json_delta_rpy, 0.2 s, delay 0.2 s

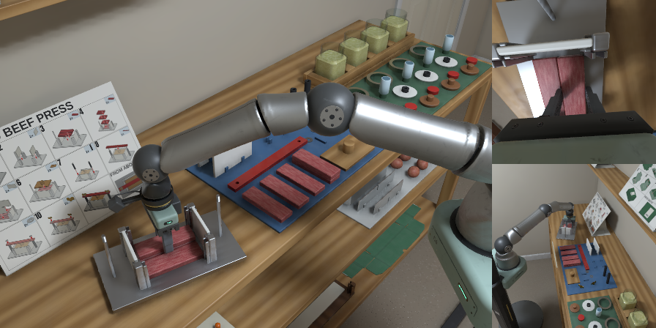R 739 -108 46, 1 0 -100, 37 -93 0, 42. Base. Camera 624 676 892, -7 -77 -63, -99 10 -1

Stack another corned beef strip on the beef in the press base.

{"arm": {"position": {"x": 0.1, "y": 0.5, "z": 0.0}, "grip": 0.52}}
